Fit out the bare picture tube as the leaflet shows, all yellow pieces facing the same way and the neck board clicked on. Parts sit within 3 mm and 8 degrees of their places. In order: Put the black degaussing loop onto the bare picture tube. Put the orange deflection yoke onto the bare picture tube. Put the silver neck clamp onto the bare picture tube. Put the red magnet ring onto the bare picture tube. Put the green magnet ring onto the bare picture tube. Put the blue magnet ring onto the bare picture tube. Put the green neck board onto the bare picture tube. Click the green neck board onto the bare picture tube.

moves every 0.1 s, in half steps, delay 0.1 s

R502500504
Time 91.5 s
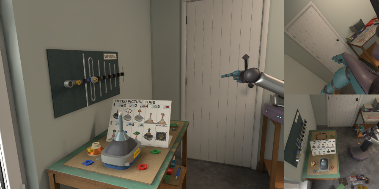C511 R637530554448517583585499553096t515488623i521606624m504606625r487607622l472604602e704561447

E510506
E534520
E562536
E579546
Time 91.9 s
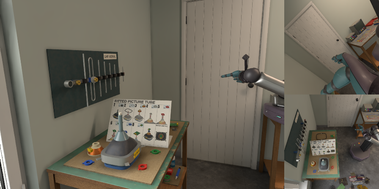C511 R637530554448517583585499553096t515488623i521606624m504606625r487607622l472604602e704561447

E574542
E549528
R502498502
hold
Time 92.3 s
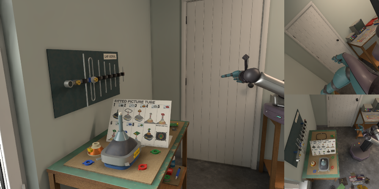C511 R637530554448517583585499553096t515488623i521606624m504606625r487607622l472604602e704561447

hold
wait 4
R502488502e500490500
R502472502e500474500
R502450502e498456500
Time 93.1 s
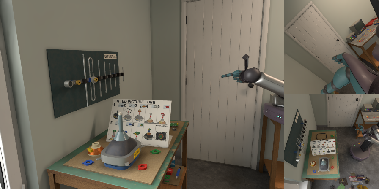C511 R637530554448517583585499553096t515488623i521606624m504606625r487607622l472604602e704561447

R502440504e498444500
R500436504e498440500
R500438504e500440500
R500438502e502440500
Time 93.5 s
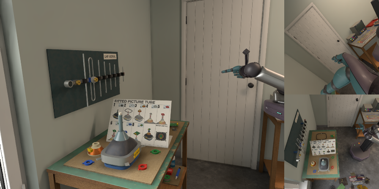C511 R637522554448517583585499553096t515488623i521606624m504606625r487607622l472604602e704554447

R502436502e502438500
R502440502e502440500
R502452502e504450500
R502470502e504466502
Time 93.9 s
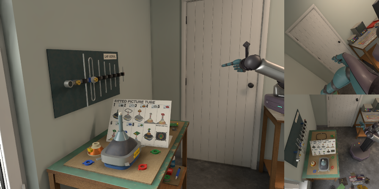C511 R637513554448517583585499553096t515488623i521606624m504606625r487607622l472604602e704544447

hold
hold
hold
hold
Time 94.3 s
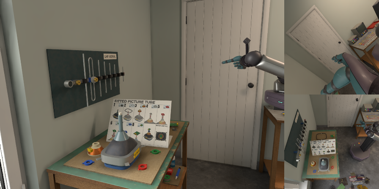C511 R637509553448517583585499553096t515488623i521606624m504606625r487607622l472604602e704540447

hold
B502501499
B509503498
B518506495
B528509493
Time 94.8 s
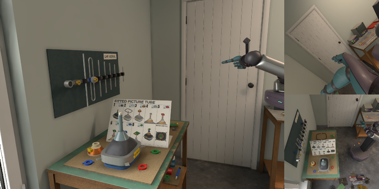C511 R637509553448517584585499553096t515488623i521606624m504606625r487607622l472604602e703540447

B537511490
B545513489
B552516486
B557518485
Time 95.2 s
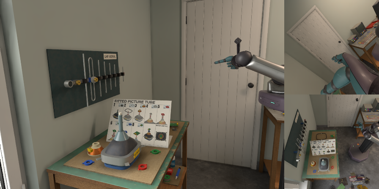C511 R623509552450517585586499551096t515488623i521606624m504606625r487607622l472604602e687540444

B562519483
B566520483
B570521482
B571521481
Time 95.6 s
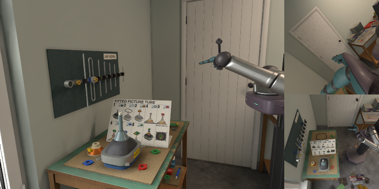C511 R599509550454517587588499547096t515488623i521606624m504606625r487607622l472604602e658540439

B571521481
B569521482
B567521483
B563519483
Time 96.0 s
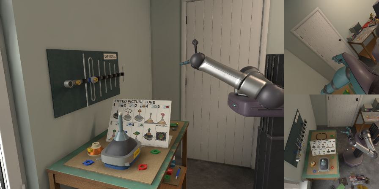C511 R570509549459517589591499542096t515488623i521606624m504606625r487607622l472604602e624540435

B559518484
B553516486
B546514488
B538512490
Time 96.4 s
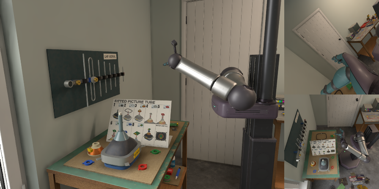C511 R546509550463517591592499538096t515488623i521606624m504606625r487607622l472604602e595540434

B529509492
B520507494
B511503497
hold
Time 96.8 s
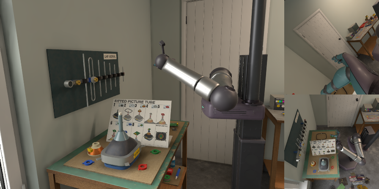C511 R534509550465517592593499536096t515488623i521606624m504606625r487607622l472604602e579540433

hold
hold
hold
hold
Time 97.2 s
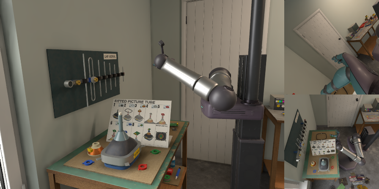C511 R533509551465517592593499536096t515488623i521606624m504606625r487607622l472604602e578540433

hold
hold
hold
Rm500499500
Ri498500500m500485500r500492501l500499501
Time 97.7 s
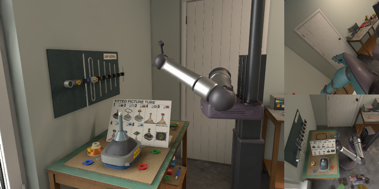C511 R533509550465517592593499536096t515488623i521606624m504606625r487607622l472604602e578540433

Ri496500500m500453485r500462496l502480507
Ri495500500m501445465r502437471l505448498
Rm502459453r502447450l507438471
Ri498500500m502483464r502474452l505459452
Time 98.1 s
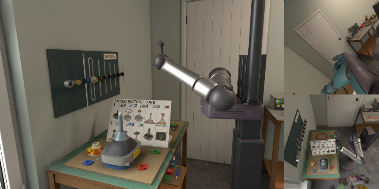C511 R533509550465517592593499536076t515488623i517605624m505553601r488552606l475565607e578540433

Rm501495483r501496473l502486462
Rl500500483
Rm500499499
R505506515497498499500t500511501i500489501r500500499l501501498
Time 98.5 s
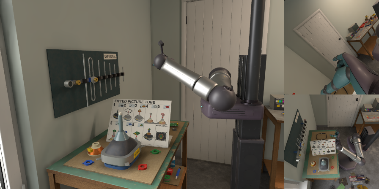C511 R533509550465517592593499536072t515488623i515605624m506544575r490540567l478538562e578540433

R511520539491494497500r500500499
R521536571481488494500t500513501i500487500
R535548600473482488500t500510497i499487489l500500499
R546558620467476483500t500512490i500486484
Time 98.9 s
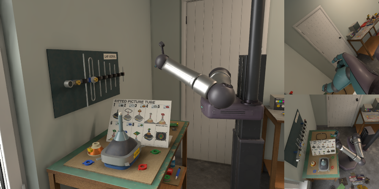C511 R534512556462523590592499539051t515501624i515591625m506543575r490540566l479539560e577537433

R553562628462472481500t501513483i501489485
R553564630461470479500i502490492
R550564627461470477500t501510491i502490497
R544564627463470476500t500506498i500500499
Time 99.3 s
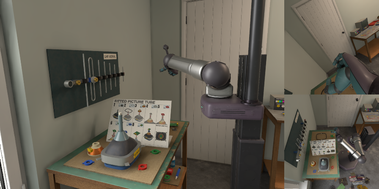C511 R541522574454543578586499551028t516516608i517574608m506543575r490540566l479539560e572517436

R535562625462470475500t500510497i501494497m500500498r500500498l500500499
R524562625464470474500t500502499i500498500m500500499r500500499l501500500
R515562623465470471500t500501500r500500501l501500500
R505562623467470471500t500499501m500500501r500500501l500500501
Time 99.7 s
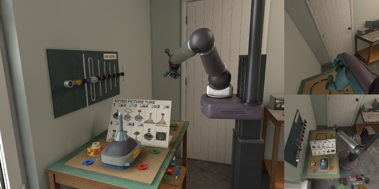C511 R545533592451563560577499564017t517524606i517569607m506543573r490540565l479539559e563483455

R494562622467470469500t501508498i501491497m500500499r500500499l500500499
R483560621468470468500t502520492i503481490m500500497r500500497l500500498
R474560620470470468500t500504499i500497499m500501500r500500499l500500499
R463558618472470467500t500494502i499509504m500500502r500500501l500500501
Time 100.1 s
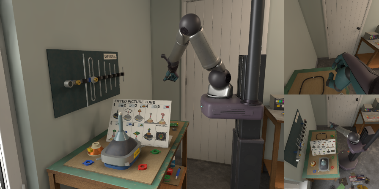C511 R544543609455580540566499575000t518535602i519556602m506543572r490540564l479539558e559462486

R453560614474470464500r500500502e479490678
R445560613473470463500m500500501e470512666
R436562612475470462500
R427562610477470461500
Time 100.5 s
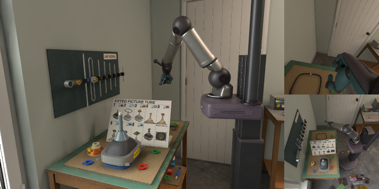C511 R537553626467592522554499584015t517526606i518569608m506543574r490540566l479539559e555459513

R418566609479470461500
R415568606479472463500i499500500
R414568604482474464500
R422564595485476467500
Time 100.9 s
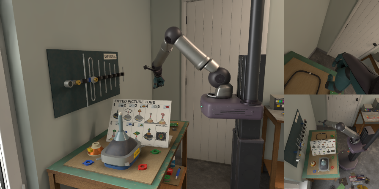C511 R526563642484599507540500592016t517525606i517569608m506544574r490540566l479539560e547468534

R437554584489480472500
R457540562494484481500
R476524537
R490510516499496496500
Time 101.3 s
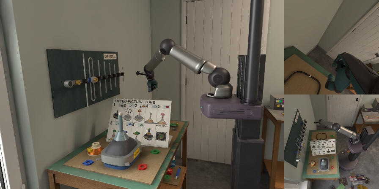C511 R517571654499600500531501595016t517525606i517569608m506544574r490540566l479539560e541483550

hold
hold
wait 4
R504496499
hold
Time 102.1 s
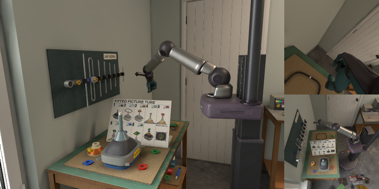C511 R516572655500600499530501595016t517525606i517569608m506544574r490540566l479539560e541486552

hold
R503498497
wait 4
R499504498500498500500
R491516497497494503500
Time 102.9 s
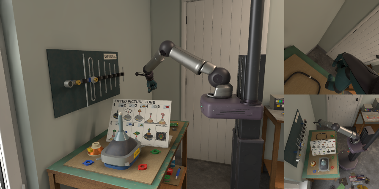C511 R516572655500600500530501595016t517525606i517569608m506544574r490540566l479539560e541485552

R479538492494486508500
R464560487490478514500e504514524
R449582481487470519500e506522532
R437598476487466525500e507528542
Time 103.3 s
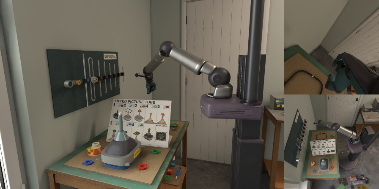C511 R513576654497600497524504597016t517525606i517569608m506544574r490540566l479539560e541486554

R427610471489462531500e512534551
R421614471494462538500e519538559
R421614471497464543500e526542565
R425608478504472545500e529548570
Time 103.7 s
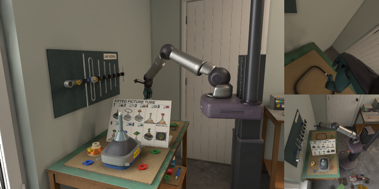C511 R502592650485598489505512599016t517525606i517569608m506544574r490540566l479539560e543491560

R437600487513482544500e538552578
R454592496519494538500
R475582508523506530500e552558582
R497568518526518521500e557556578
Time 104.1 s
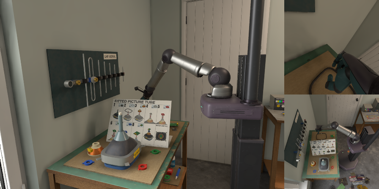C511 R491608648465593489490508599016t517525606i517569608m506544574r490540566l479539560e547498571

R520556529526528508500e560554573
R541542535523534494500e562550568
R555530539520536483500e559546558
R565520538512536473500e554540550
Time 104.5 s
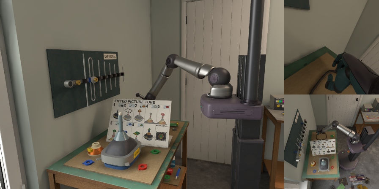C511 R491618652457590505500494600016t517525606i517569608m506544574r490540566l479539560e556506582

R571512531506536466500e549536541
R574508520496532461500e547530535
R572506508487528462500e539526529
R569506498482524464500e535520522
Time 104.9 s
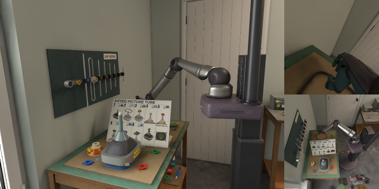C511 R501621658473595517517488598016t517525606i517569608m506544574r490540566l479539560e564511589

R562504490479518467500e532520521
R552502485476514472500
R542502482477510476500
R532500483482506483500
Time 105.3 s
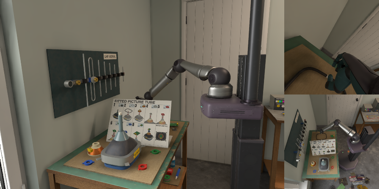C511 R511622658492599509527493596016t517525606i517569608m506544574r490540566l479539560e569514592

R521500487485504488500
R511498490
hold
hold
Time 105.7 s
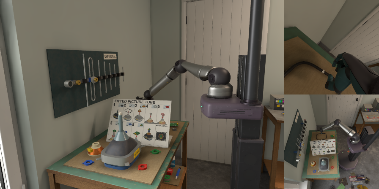C511 R516622655500600500529500596016t517525606i517569608m506544574r490540566l479539560e571515593

hold
hold
R497520505t500502500i501498499
R493542511t500507498i501493497m500500498r500500498l500500498
R491560511t500503499i501497499m500500499r500500499l501500500
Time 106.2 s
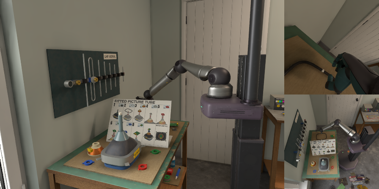C511 R516622655500600500529500596015t517526606i517569607m506544574r490540566l479539560e571516593

R491564511503500501500t500508498i501493498m500500498r500501498l500501498
R494558508t500497502i500503502m500500501r500500501l500500501
R497550505i499503502l500500501
R499538503m500500502
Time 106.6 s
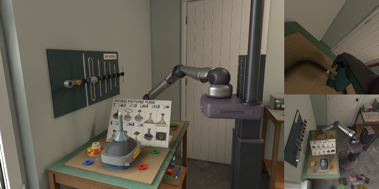C511 R514632657500600500529500596006t517532605i518563606m506543572r490540564l478539558e568525593

R500528500r500500501
R501518497t500499500i500501500
hold
hold
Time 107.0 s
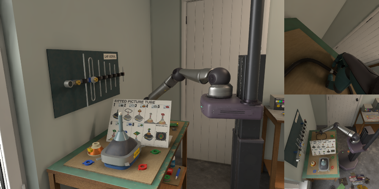C511 R514637658500600500530500596013t517527606i517567607m506543574r490540566l479539559e567529593

Rt500499500
hold
hold
Rt500504501i500496501
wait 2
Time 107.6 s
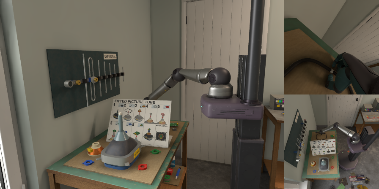C511 R514637658500600501530499596012t517527606i517566607m506543574r490540566l479539559e567530593

Rt500504500i500496500
Ri501496500
Rt500499500i500496500
Ri500496501
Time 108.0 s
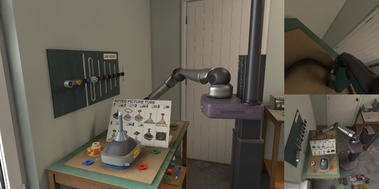C511 R514637658500600501530499596008t517530606i518562607m506543574r490540566l479539559e566530593

Ri500496501
Ri500496501
Ri500496500
Ri500495500
hold
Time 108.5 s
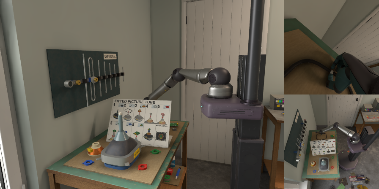C511 R514637659500600501530499596008t517528606i518559608m506543574r490540566l479539559e567530593

Ri500495500
hold
Ri500495500
Rt500502499i500499499
Rt501506498i501496498m500500497r500500498l500500498
Rt501509497i501494496r500500497l501500497
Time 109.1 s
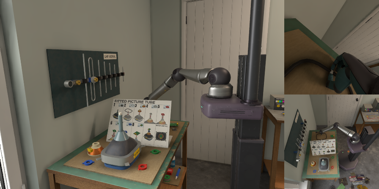C511 R514637659500600501530499595006t517528606i519555607m506543574r490540566l479539559e567530593

R500498494m500500497
R500484494i501493498m500500497r500500497l501501497
R499466492t500504498m500500497r500500497
R499446492m500500497l500500498
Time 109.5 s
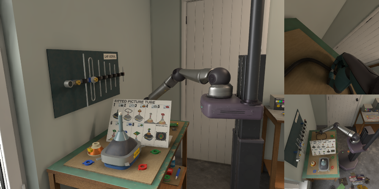C511 R514637658500600501529499596000t518534605i519555607m506544571r490540563l479539556e567529593

R499428490i502492495m500500497r500500497l500500498
R498420482
R496416474t500504497m500500497r500501497l500501498
R493414466
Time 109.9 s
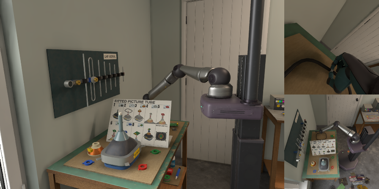C511 R513628657500600501529499596000t518534606i520554608m506544567r490540559l479540554e568522593

R492418463m500500497l500501498
R491424459m500501498r499501499
R490440463
hold
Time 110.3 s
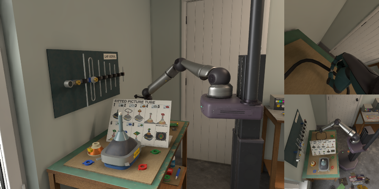C511 R512616652500600501529499596000t518534607i521554607m506544564r490541557l478541552e570511592

R498480486i500493496r500501499l500501499
hold
hold
hold
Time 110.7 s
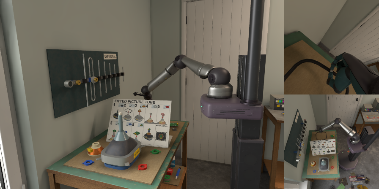C511 R511612649500600501529500596001t518533607i520554607m506545563r490542556l478542551e570507591

hold
R501494497t501512491i502486491m500500501r500500501l501499501
R501484497500502500500t502521485i504479484l501499502
R501448497496506501500t503526480i505475479r500501500l500500501
